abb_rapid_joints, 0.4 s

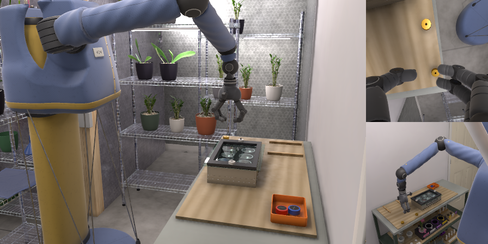R joints 104 6 -117 95 -64 11 16, 734 110 121, 0 -1 -100, -95 32 0, 39, tips 0 -31 158, 15 30 160, -15 30 160. Torso joints 756. Base. Camera 871 -1509 551, -21 94 -26, 98 22 -1
MoveAbsJ [103.8,6.2,-117.0,94.7,-64.2,11.2,16.3], vmax, fine, tool0;
g_MoveTo 39.0;
Set_thumb [0.0,-31.4,158.5];
Set_index [15.2,29.8,160.2];
Set_middle [-15.2,30.3,160.4];
Set_torso [755.6];
Set_base [0.0,0.0,0.0];

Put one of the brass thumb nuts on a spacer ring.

MoveAbsJ [101.7,0.8,-119.6,92.1,-60.4,9.9,4.0], vmax, fine, tool0;
Set_thumb [0.0,-31.6,159.3];
Set_index [15.2,29.7,160.1];
Set_middle [-15.2,30.4,160.3];
Set_base [0.0,0.1,0.0];
